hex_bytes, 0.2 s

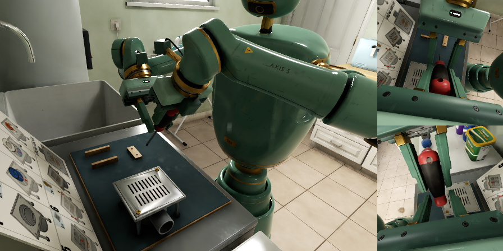R -47 279 499, 46 62 -64, -80 -1 -59, 39. L -34 247 482, -35 82 45, 80 2 59, 33. Base. Camera 499, 4 48 87, 100 -8 0

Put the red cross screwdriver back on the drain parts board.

7FB7FD7F5800800800FFF800800800800800800CA2800800800
